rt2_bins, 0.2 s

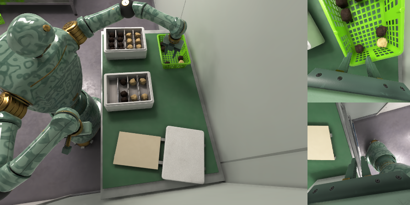R 427 -205 158, 1 0 -100, -87 -50 -1, 14. L 611 440 121, -1 -2 -100, 100 -1 -1, 42. Base. Camera 720 -266 921, -8 41 -91, 92 38 9

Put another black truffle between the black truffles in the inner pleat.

0 128 128 128 128 128 128 223 129 129 121 128 128 129 157 128 128 128
